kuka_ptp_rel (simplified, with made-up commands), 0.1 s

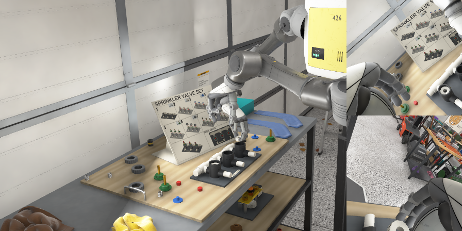R joints -13 61 -20 133 76 -64 -55, 314 -299 122, 0 1 -100, 1 100 1, 30, tips 14 26 134, 26 72 136, 7 72 135, -11 47 60. L joints 58 36 -62 120 60 -65 16, 531 -50 310, 0 0 -100, -28 96 0, 54, tips 13 -16 134, 26 -85 136, 7 -86 135, -11 -43 71. Torso joints 902. Base. Camera 1172 1059 741, -36 -88 -30, -91 40 -7

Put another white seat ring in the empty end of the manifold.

R: PTP_REL {A1 -0.97, A2 0.44, A3 0.41, A4 -0.13, A5 0.37, A6 0.52, A7 -0.94}
R: GRIP(15.1)
L: PTP_REL {A1 0.00, A2 0.00, A3 0.00, A4 0.06, A5 -0.04, A6 -0.02, A7 0.05}
L: GRIP(53.4)
